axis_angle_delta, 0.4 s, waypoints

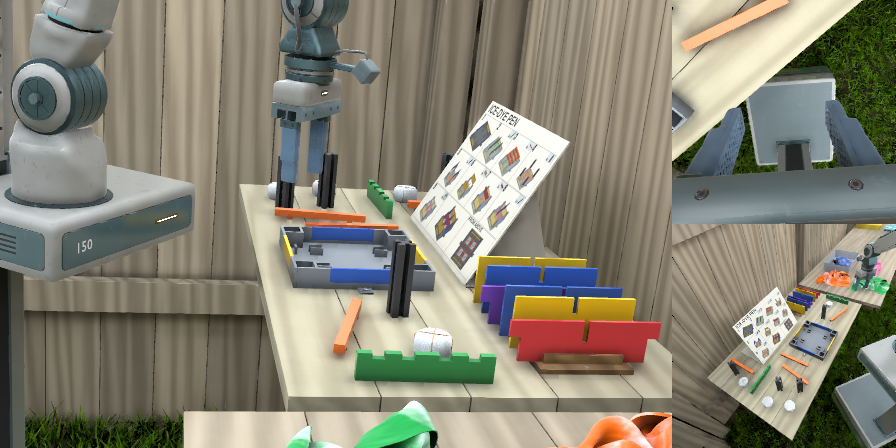R 490 5 253, 0 0 -100, 1 -100 0, 62. Base. Camera 1093 -1108 544, -42 86 -28, 88 46 8

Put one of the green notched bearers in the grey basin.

position: 12.4 -0.2 -7.3; rotation: 0.00 0.02 1.00 17.5; gripper: 3.8
